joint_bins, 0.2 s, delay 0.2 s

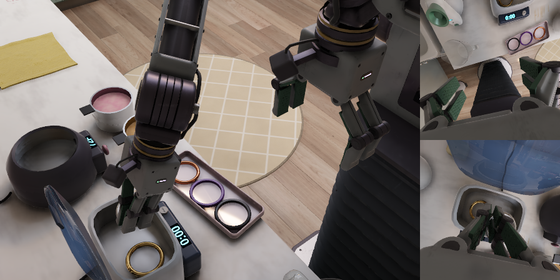R joints -51 143 43 101 -79 55 -123, 646 -208 156, 33 -1 -94, -6 -100 0, 7. L joints 124 19 -92 98 123 -95 80, 428 -44 359, 0 0 -100, 0 -100 0, 112. Torso joints 337. Camera 792 208 755, -42 -58 -70, -81 58 0

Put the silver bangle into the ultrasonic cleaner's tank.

119 129 127 127 120 122 133 0 128 128 128 128 128 128 128 255 128
